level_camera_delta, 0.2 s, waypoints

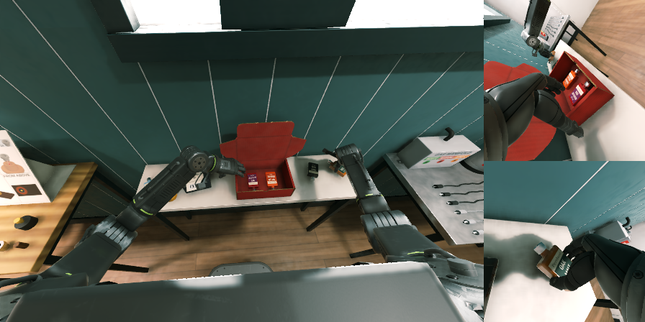R 476 652 442, 7 99 -8, 77 0 64, 44, tips 14 11 105, 18 68 105, 3 68 105, -11 68 102, -23 63 92. L -42 560 341, 4 96 26, -100 6 -7, 77, tips 12 6 105, 18 -83 105, 3 -84 106, -10 -84 102, -23 -83 88. Base. Head -4 53. Camera 1491, 0 80 60, 100 0 0

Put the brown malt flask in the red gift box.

R470478487500473500485t501530492i500483497m500489498r500496500l500500500 L428498478496501501499t500499500i500500500m500499500r500499500l500500500 B500500500 E500499
